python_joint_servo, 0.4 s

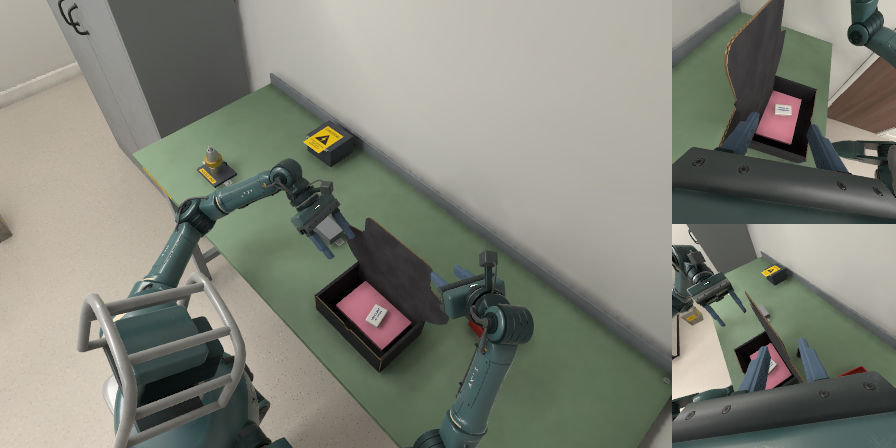R joints 87 34 -27 74 -86 97 -22, 553 -187 329, 36 75 -56, 91 -42 1, 40. L joints 85 38 -53 90 -67 79 -29, 499 71 225, 9 -78 -62, -99 -11 0, 68. Torso joints 279. Base. Camera 50 -397 1136, 42 45 -79, 73 -68 0
right.servo_j([1.526, 0.591, -0.472, 1.299, -1.504, 1.702, -0.392])
right.gripper.move(0.040)
left.servo_j([1.489, 0.670, -0.922, 1.573, -1.175, 1.380, -0.499])
left.gripper.move(0.068)
torso.move(0.279)
base.move(0.000, 0.000, 0.000)

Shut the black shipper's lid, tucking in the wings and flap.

right.servo_j([1.581, 0.497, -0.488, 1.054, -1.412, 1.817, -0.665])
left.servo_j([1.567, 0.569, -0.888, 1.075, -1.104, 1.617, -0.874])
